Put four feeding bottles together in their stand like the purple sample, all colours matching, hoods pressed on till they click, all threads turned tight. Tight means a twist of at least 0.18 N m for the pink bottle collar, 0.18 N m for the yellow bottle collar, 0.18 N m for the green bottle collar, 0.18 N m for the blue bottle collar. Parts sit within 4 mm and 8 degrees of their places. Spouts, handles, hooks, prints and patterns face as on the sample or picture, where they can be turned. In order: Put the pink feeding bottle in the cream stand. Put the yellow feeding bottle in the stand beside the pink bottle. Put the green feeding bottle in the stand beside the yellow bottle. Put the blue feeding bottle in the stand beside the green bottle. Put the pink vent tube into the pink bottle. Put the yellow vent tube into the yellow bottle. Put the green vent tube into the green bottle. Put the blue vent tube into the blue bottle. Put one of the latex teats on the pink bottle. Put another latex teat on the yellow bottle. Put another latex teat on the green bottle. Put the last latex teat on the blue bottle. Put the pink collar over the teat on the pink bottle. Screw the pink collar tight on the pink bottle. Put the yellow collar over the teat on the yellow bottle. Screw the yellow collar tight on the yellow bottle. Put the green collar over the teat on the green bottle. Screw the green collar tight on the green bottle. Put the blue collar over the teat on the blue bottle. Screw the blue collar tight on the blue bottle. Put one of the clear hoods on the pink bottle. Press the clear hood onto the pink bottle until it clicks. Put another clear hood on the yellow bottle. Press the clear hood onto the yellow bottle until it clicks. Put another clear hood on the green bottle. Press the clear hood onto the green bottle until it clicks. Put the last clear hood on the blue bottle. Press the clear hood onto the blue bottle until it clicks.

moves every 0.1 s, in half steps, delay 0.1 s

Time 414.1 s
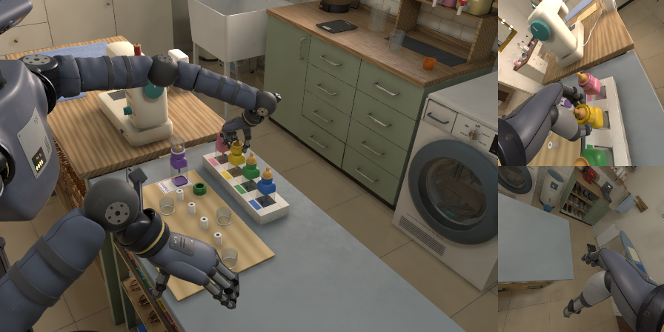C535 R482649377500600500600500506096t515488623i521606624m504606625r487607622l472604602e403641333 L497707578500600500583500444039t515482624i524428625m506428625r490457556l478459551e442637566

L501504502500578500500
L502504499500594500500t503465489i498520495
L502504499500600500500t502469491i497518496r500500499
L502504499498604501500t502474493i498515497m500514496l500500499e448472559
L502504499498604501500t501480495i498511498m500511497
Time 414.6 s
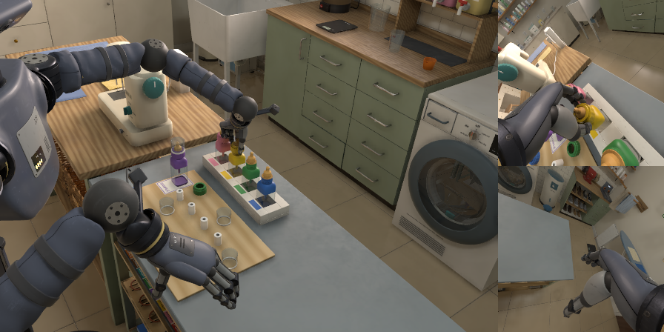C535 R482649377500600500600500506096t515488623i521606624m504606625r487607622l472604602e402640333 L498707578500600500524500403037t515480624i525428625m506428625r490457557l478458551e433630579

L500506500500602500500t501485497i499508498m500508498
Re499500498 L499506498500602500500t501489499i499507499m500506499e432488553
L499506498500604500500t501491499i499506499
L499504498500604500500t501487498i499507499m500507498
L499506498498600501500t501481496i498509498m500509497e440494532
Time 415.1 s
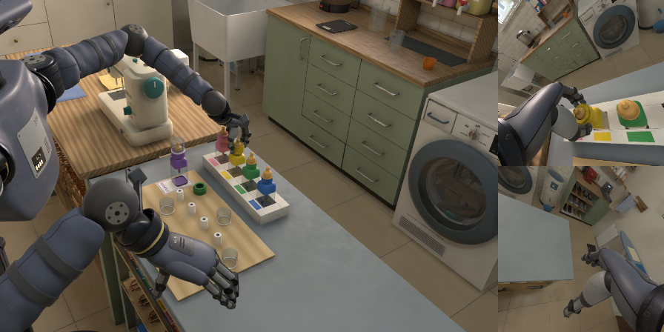C535 R482649377500600500600500506096t515488623i521606624m504606625r487607622l472604602e402640333 L498707578500600500433500426039t515482625i524428625m506428625r490457556l478458551e416625594

Re503506503 L499506498498586501500t501479495i498510498m500510497
Re503510503 L497506499500570500500t502476494i498512497m500511496e476486511
L498506501500562500500t502474493i499513497m500512496
L498506501500556500500t502474493i499514497m500513496
L498504501500552500500t502473493
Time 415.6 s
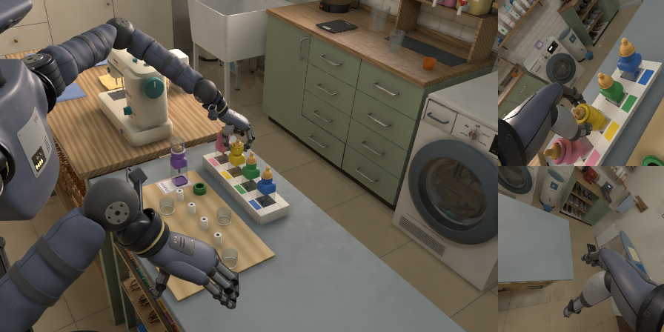C535 R482649377500600500600500506096t515488623i521606624m504606625r487607622l472604602e403641333 L498707577499600500400499494038t516481624i524428625m506429625r490457556l478458551e406622599

L499504503498548501500e494526505
L499506503498548501500t502474494i498513497
L498506501500550500500t501478495i498511498m500511497e496542500
Re499496498 L499504498500558500500t501480496i498510498m500510497e502552495
L499504498498564501500t501482496i498509498m500508497e513554490
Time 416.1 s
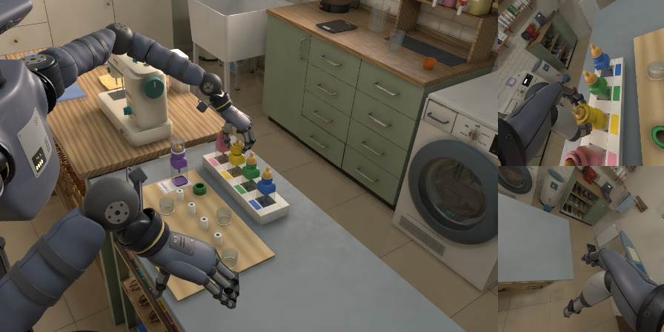C535 R482649377500600500600500506096t515488623i521606624m504606625r487607622l472604602e403642333 L498707578500600501408499540038t516481624i524428625m506429625r490457556l478458551e404628599

L499504498497566499500t500488498i499506499m500506498
L498504501497566499500t500497500i500502500m500501500
L499504498500556500500t500501500i500499500m500499500
L499502498500530500500t500502500i500497500m500497500
L499502498498500501500t500502500i500496500m500496500
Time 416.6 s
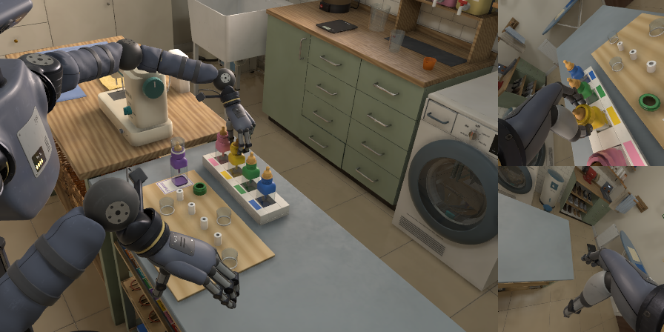C535 R482649377500600500600500506096t515488623i521606624m504606625r487607622l472604602e403640333 L498707578500600500445500584041t516484624i524428625m506428625r490457556l478458551e412638595

L498500501498468501500t500504500i500494500m500493500r500500501l500500501
L499498503500446500500t500505500i500494500m500493500r500500503l501501503
L498496501502438499500t500503500r500501504l501503504
L499498498500436500500t499500500r500502507l500501504
L500498500500438500500r500501504l500501503
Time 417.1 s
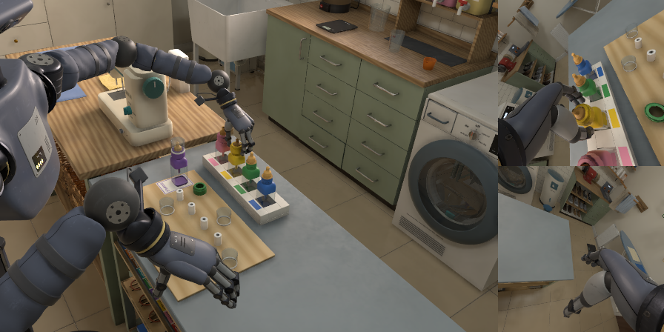C535 R482649377500600500600500506096t515488623i521606624m504606625r487607622l472604602e403640333 L497707578500600500422500563054t516489624i524420625m506420625r490458558l478460553e405636598

L500500500500440500500r499500504e484470509
L500500500500442500500r500500502l501500502
L500498500498442501500r500500502
L500498500498440501500r500500502l501500502
L500500500500436500500r500500502l500500502
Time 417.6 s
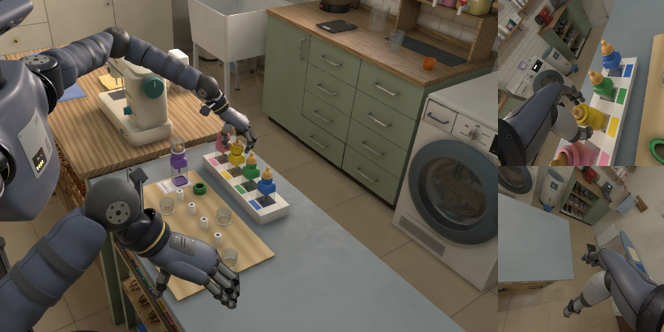C535 R482649377500600500600500506096t515488623i521606624m504606625r487607622l472604602e403641333 L497707578499600500401499511053t515488624i524420625m506419625r490459564l479461557e402630600

L503498501502434499500r500501501
L503498501502426499500l500500501e527504487
Re500498500 L502498499500410500500
L500500500500400500500e561504470
L500502500500398500500
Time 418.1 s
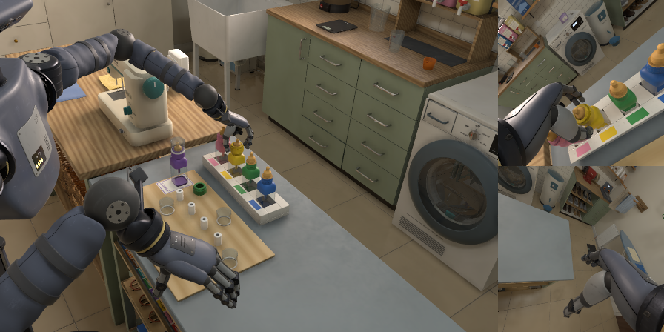C535 R482649377500600500600500506096t515488623i521606624m504606625r487607622l472604602e403640333 L498707578500600500417500444053t515488624i524420625m506419625r490460566l479461559e408632598

L503498501500398500500
L500502500501398502500e576512445
L500500500501398502500
L500500500501396502500
L499502498499396503500
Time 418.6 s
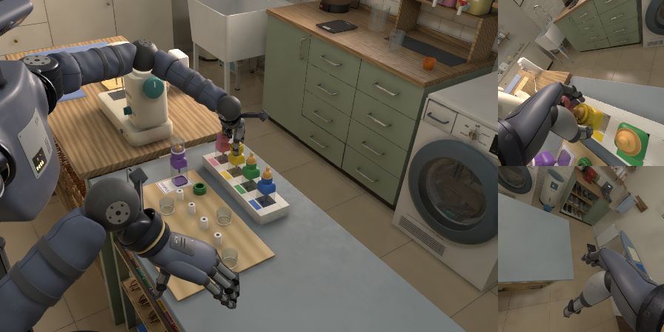C535 R482649377500600500600500506096t515488623i521606624m504606625r487607622l472604602e403641333 L498707578501600500499500400053t515488624i524420625m506419625r490460566l479461559e427635585

L499502498498398501500e555520433
L499500498500408500500t500495500i500505500m500505500
L500498500500426500500
L498502501500450500500t500495500i500505500m500505500
L498500501500478500500t500496500i500504500m500505500
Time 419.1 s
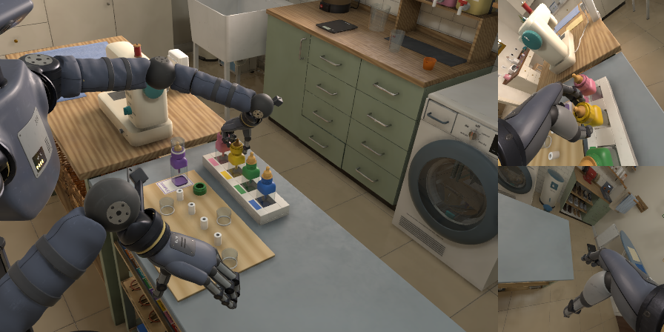C535 R482649377500600500600500506096t515488623i521606624m504606625r487607622l472604602e403640333 L498707578500600500580500440045t515484624i524424625m506423625r490460566l479461559e441641566

Lt500498500i499502500m500501500
Lt501485497i499508498m500507498r500500499l500500499
Lt503469491i498515496m500513495r500500497l500500497
Lt504462487i498519495m500518494l501500497
Lt503467489i498516496m500516495r500500497
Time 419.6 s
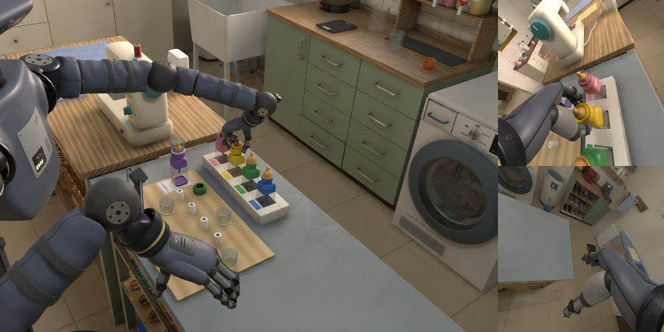C535 R482649377500600500600500506096t515488623i521606624m504606625r487607622l472604602e403640333 L497707578500600500583500445038t515479624i524427625m506426625r490460564l478461557e441641566

L500500500500502500500t502471492r500500497l501499498
L500500500500524500500t502476494i498513498m500512497l501499498
L500500500500550500500t501482496i499510499m500510498r500500497l500500498
L499500503500574500500t500487498i499507499m500507499r500500497l500500498e467480553
L499502503500592500500t500491499i499506499m500505499l500500498
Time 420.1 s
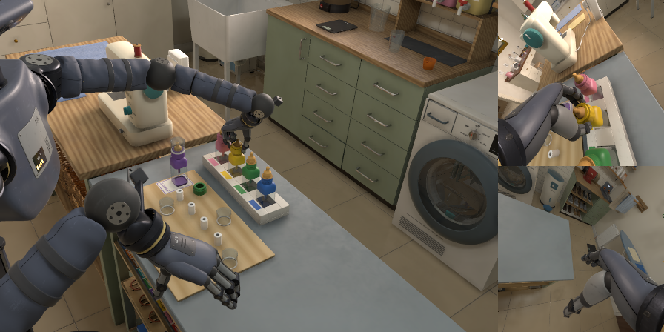C535 R483649377500600500600500506096t515488623i521606624m504606625r487607622l472604602e403640333 L498707578500600500571500430038t515479624i524427625m506426625r490460561l479460554e439641570

L500502500500600500500t500494499i499504499m500504499r500499498l500499498
L499502498500600500500t500495499i500503499m500503499e444476561
L499502498500600500500t500495499m500502499r499498500l500499500
L499502498498602501500t500492499m500503499l500500501
L500502500498602501500t500487498i499506500m500506499
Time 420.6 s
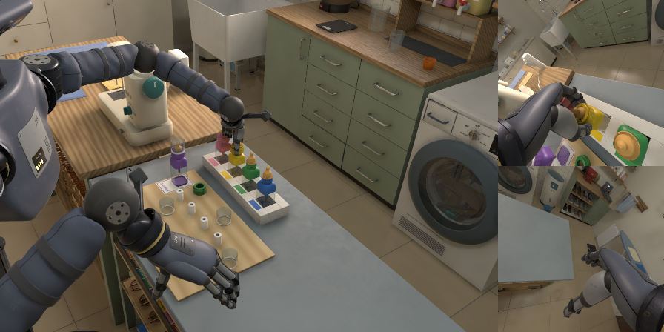C535 R482649377500600500600500506096t515488623i521606624m504606625r487607622l472604602e403641333 L498707578500600500486500401040t515481624i524427625m506426625r490459558l479459552e425634587

L500502500500600500500t501479495i499510498m500510497e430484545
Re500502500 L500502500499600498500t501476494i498512498m500512497r500499499l500499499
L500502500497600499500t501479495r500499498
L500500500500588500500t500482496i499510498m500510497e457482522
L500502500500574500500t500484497i499509498m500509498l500500499
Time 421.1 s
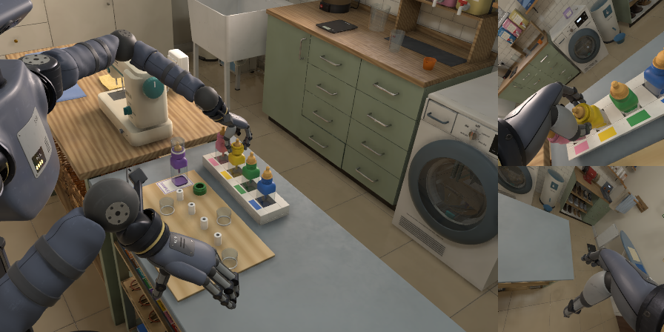C535 R482649377500600500600500506096t515488623i521606624m504606625r487607622l472604602e403641333 L497707578499600500410499456038t515480624i524427625m506426625r490457558l478458552e406632599

L500502500498566501500t500487498i499507499m500507499
L501502502498560501500t500489498i499506499m500506499
L501502502499556498500t500490498i499505499r500499499
L501502502500554500500t500491499m500505499
L501502502500554500500
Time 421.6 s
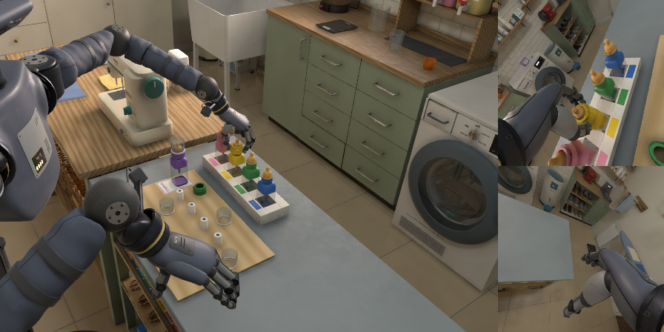C535 R482649377500600500600500506096t515488623i521606624m504606625r487607622l472604602e403641333 L497707578500600500401500517039t515481624i524427625m506426625r490457556l478458551e402629600

L502500499500560500500t500489498m500506498e510534493
L502500499500566500500t500488498e517548488
L500500500499568498500t500491499i500504500m500504499
L499500498499568498500t500497500i500501500m500501500e540534477
L501500497500560500500t500501500i500499500m500499500
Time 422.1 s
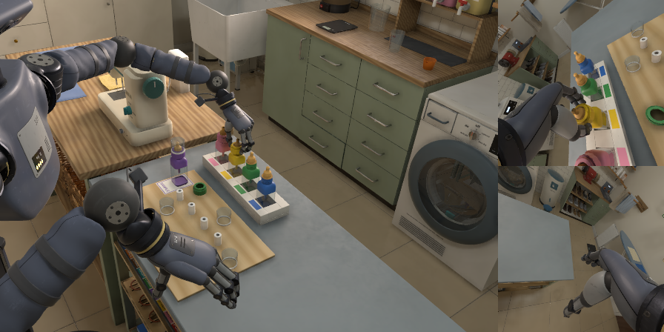C535 R482649377500600500600500506096t515488623i521606624m504606625r487607622l472604602e403641333 L497707578500600500427500568039t515481624i524427625m506427625r490457556l478458551e406637598

L501502497500534500500t500502500i500498500m500498500
L500500500500504500500t500503500i500496500m500496500
L498500501500474500500t500504500i500495500m500495500
L499500503500450500500t500505500i500494500m500495500r500502503l501502502
L499498503502438499500t500503500r500501503l501503503e456478525
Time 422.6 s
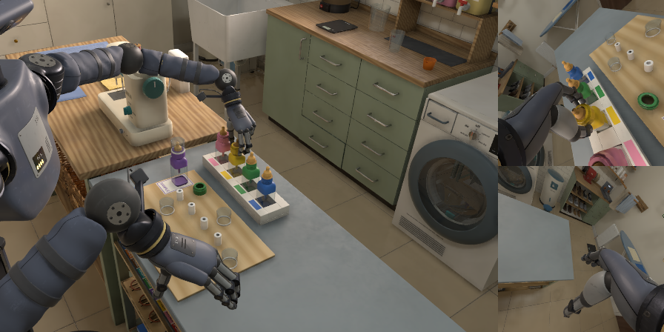C535 R483649377500600500600500506096t515488623i521606624m504606625r487607622l472604602e403640333 L498708578500600500441500581047t515485625i524424626m506423625r490457556l478458551e410640595

L498498501502434499500t500501500r500501505l500501504
L499498498500434500500r500501503l500501503
L501500497500438500500r500503504e484474509
L500500500500440500500r500502504l501500502
L500498500498442501500r500501504l501500502
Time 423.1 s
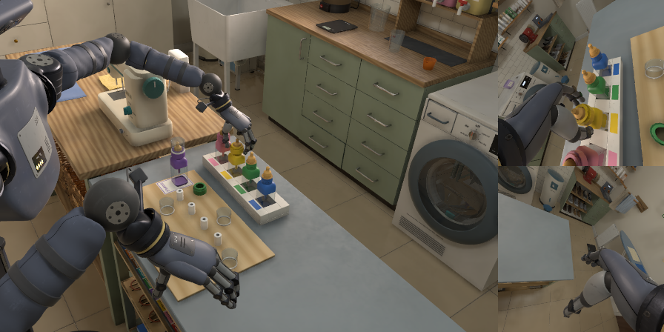C535 R482649377500600500600500506096t515488623i521606624m504606625r487607622l472604602e403641333 L497708578499600501406499533053t515488625i524420626m506419625r490459561l478461555e401634600

L500500500498440501500r500499503
L500500500500434500500l500500502e507498497
L502498499501432497500l500500502
L503498501501426497500
L501500502500412500500e547512478
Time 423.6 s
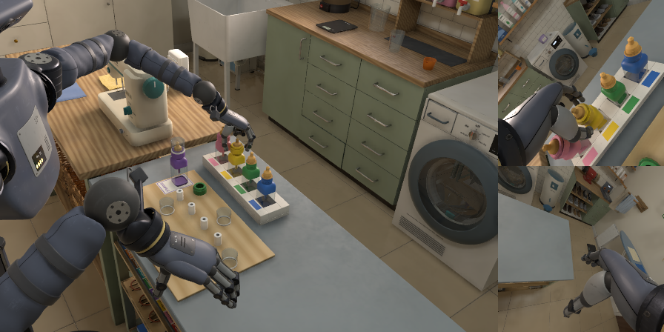C535 R482649377500600500600500506096t515488623i521606624m504606625r487607622l472604602e402640333 L497707578500600500403500474053t515488625i524420626m506419625r490460566l478461558e402633600

L503500501500400500500
L502500499501398502500e574510459
L500500500501398502500
L502498499501396502500
L500500500501396502500
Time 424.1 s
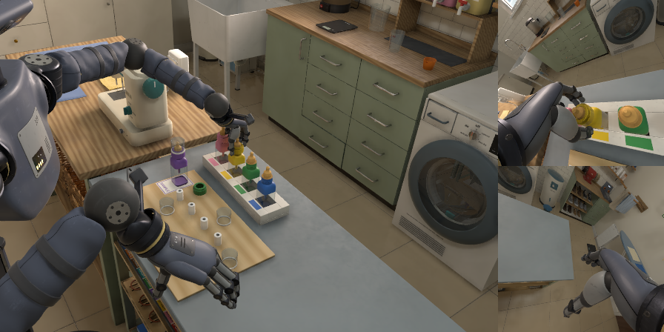C535 R482649377500600500600500506096t515488623i521606624m504606625r487607622l472604602e403641333 L498707578501600500461500408053t515488625i524420626m506419625r490460566l478461559e418636591

L499500498501398502500e566518437
L499502498498398501500
L500500500500398500500
L497502499501408502500t500495500i500505500m500505500
L499500498500426500500e539504447
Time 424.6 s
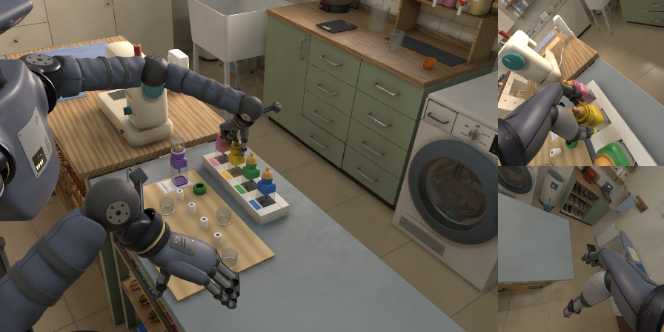C535 R482649377500600500600500506096t515488623i521606624m504606625r487607622l472604602e403641333 L498707578500600500556500417053t515488625i524420626m506419625r490460566l478461559e435643574

L498500501500450500500t500495500i500505500m500505500
L499498503500478500500t500496500i500504500m501504500
Lm500502500
Lt501482496i499509498m500508497r500500498l501500499
L500500500t503467490i498516496m499515495r500500497l501500497
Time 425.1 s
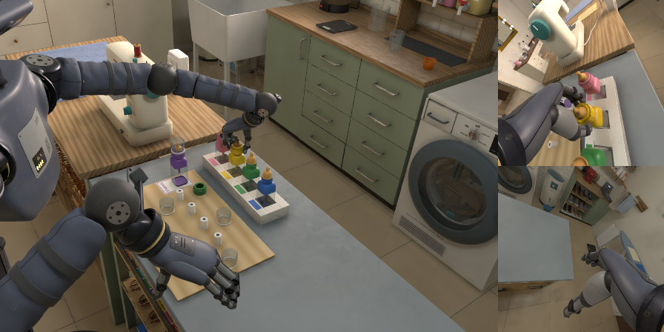C535 R482649377500600500600500506096t515488623i521606624m504606625r487607622l472604602e403641333 L497707578500600500583500445042t515482625i524426626m506425626r490460566l478461559e441643566

L500500500500512500500t503466489i498517495m500516494
L500502500500536500500t503470491i498516496m500516495r500500497
L500502500500562500500t502475493i498514497m500513496r500500497l501499498
L500500500500584500500t501480495i499511498m500511497l501499498
L500502500500598500500t500486497i499508499m500508498r500500497l500499498
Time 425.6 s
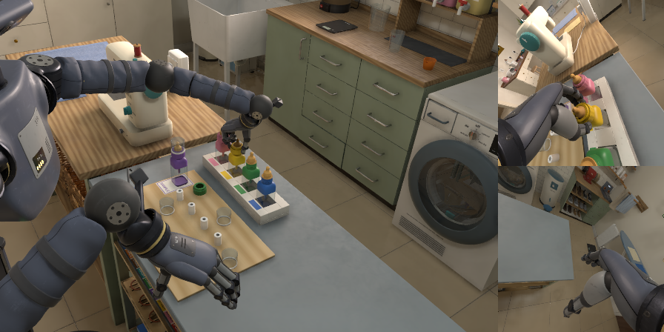C535 R483649377500600500600500506096t515488623i521606624m504606625r487607622l472604602e403641333 L498707578500600500566500425038t516479624i524427625m506426625r490460562l479461556e438643571

L500502500500602500500t500490498i499507499m500506499l500500498e444476565
L500502500498602501500t500493499i499505500m500505500r500499497l500500498
L500502500498600501500t500494499i499504499m500504499l500499498
L500502500499600498500t500492499i499505499m500505499
L500502500499602498500m500504499r500499499e429480550
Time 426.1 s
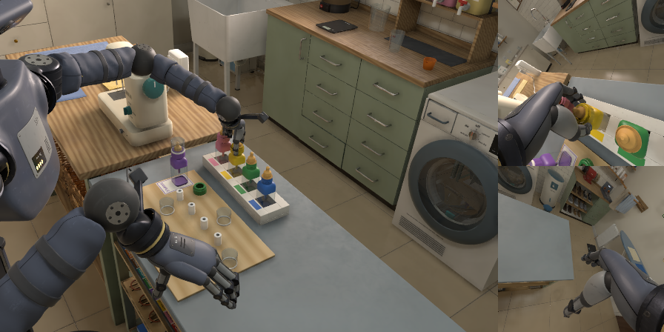C535 R482649377500600500600500506096t515488623i521606624m504606625r487607622l472604602e403641333 L498708578499600500476500403039t515481624i524427626m506426625r490459558l479460553e422638588

L500502500500602500500t500488498i500506499m500505499
L499502498498600501500t501483497i499508499m500508498r499499499
L500502500498594501500t501482497r499499499l500499499
L500502500499580498500t501483497e464484517
L500502500499568498500t501485497r500499499
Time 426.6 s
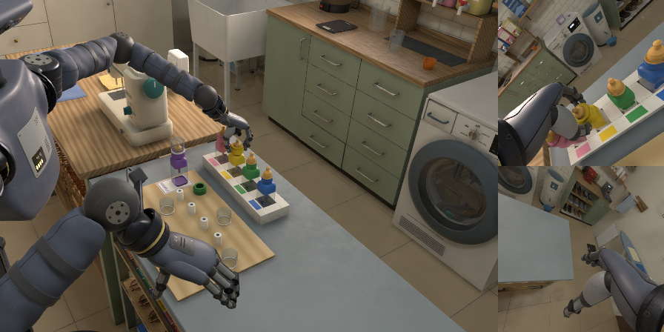C535 R482649377500600500600500506096t515488623i521606624m504606625r487607622l472604602e403641333 L497708578499600500407499463039t515480624i524427625m506427625r490458557l478459552e404634599

L501502502498564501500t500489498i500506499m500506499
L501502502498560501500t500490499m500505499
L501502502500556500500t500491499i500505499
L501502502500554500500t500492499i499504499m500504499
L502502499500558500500t500492499
